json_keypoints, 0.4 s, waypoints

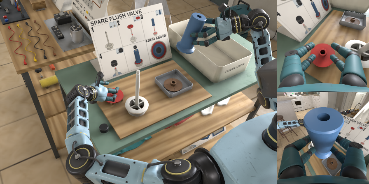R 549 -98 1158, 48 80 -37, 85 -52 0, 47, tips 19 -31 130, 19 33 131, -19 28 130, -19 -26 130. L 660 213 878, 46 -71 -54, -84 -54 0, 41, tips 18 28 131, 19 -29 131, -19 -28 131, -19 28 131. Base. Camera -114 444 1676, 63 -30 -71, -41 -91 3
{"right": {"points": [491.0, -193.6, 1202.1, 520.3, -80.7, 1158.2, 577.6, -115.5, 1158.2], "thumb": [18.9, -30.6, 129.8], "index": [18.6, 32.7, 131.0], "middle": [-18.6, 27.7, 130.4], "ring": [-18.6, -26.5, 130.2]}, "left": {"points": [605.0, 298.1, 942.1, 634.0, 196.5, 877.6, 685.2, 229.4, 877.5], "thumb": [18.4, 28.4, 131.3], "index": [18.6, -28.6, 131.0], "middle": [-18.6, -28.1, 131.2], "ring": [-18.6, 28.2, 131.0]}, "base": [0.0, 0.0, 0.000]}

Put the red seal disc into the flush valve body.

{"right": {"points": [491.1, -193.7, 1202.2, 526.6, -84.6, 1158.3, 571.4, -111.8, 1158.3], "thumb": [19.0, -3.7, 120.1], "index": [17.6, -10.3, 112.0], "middle": [-19.6, -7.5, 116.2], "ring": [-19.6, 7.6, 116.1]}, "left": {"points": [616.5, 279.2, 920.2, 649.4, 180.1, 855.5, 693.3, 208.5, 855.5], "thumb": [18.4, 25.9, 130.9], "index": [18.6, -25.0, 130.5], "middle": [-18.6, -24.6, 130.7], "ring": [-18.6, 24.7, 130.5]}, "base": [0.0, -0.1, 0.000]}
